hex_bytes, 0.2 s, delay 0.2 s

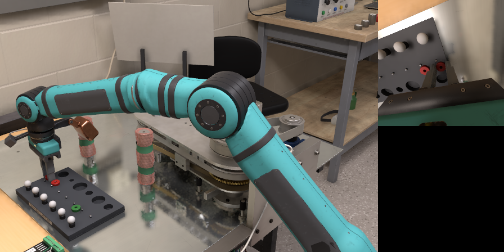R -412 699 1087, 0 100 0, -64 1 77, 23. Base. Camera 730, 0 45 90, 100 0 0

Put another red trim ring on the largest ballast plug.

7CE7F362B800800800FFF800800800
